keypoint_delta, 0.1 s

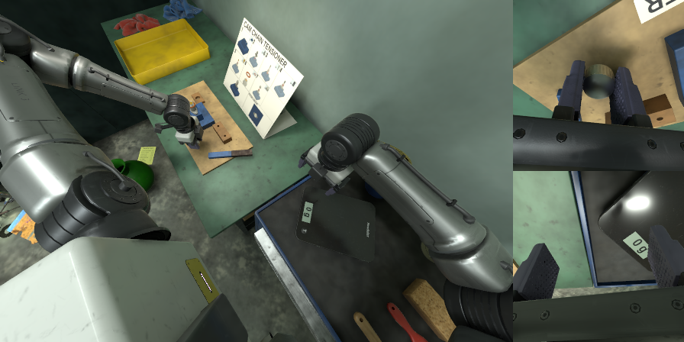R 170 438 179, 0 100 0, 63 0 -78, 94. L -245 582 381, 0 100 0, 13 0 99, 29. Base. Camera 638, 0 92 40, 100 0 0

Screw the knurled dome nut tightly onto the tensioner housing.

R500500500 L494468542494500494506500506 B500500500
